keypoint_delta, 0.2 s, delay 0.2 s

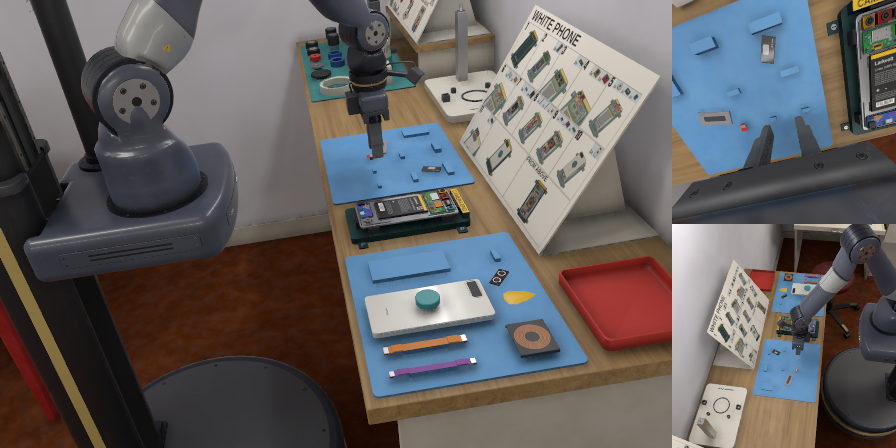R 16 522 1086, 1 100 0, 11 0 -99, 33. Base. Camera 593, -6 53 84, 99 12 0

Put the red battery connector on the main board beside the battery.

R486523573499500502498501502 B500500500
